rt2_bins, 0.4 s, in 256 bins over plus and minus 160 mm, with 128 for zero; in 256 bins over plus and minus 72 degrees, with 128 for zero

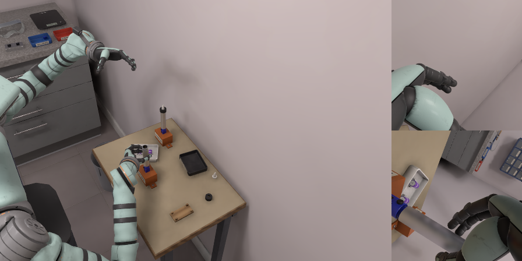R 512 9 969, 90 19 -39, -22 98 -2, 32, tips 12 17 104, 20 62 105, 5 62 105. L 470 74 1316, -31 -95 -4, -95 31 -3, 81, tips 13 10 103, 18 -89 104, 3 -89 105. Base. Camera 173 -765 1905, 42 58 -70, 84 -55 5

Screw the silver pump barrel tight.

0 129 128 134 120 154 130 153 128 128 128 128 128 128 128 128 128 128 128 128 128 128 128 0 128 128 128 128 128 128 128 128 128 128 128 128
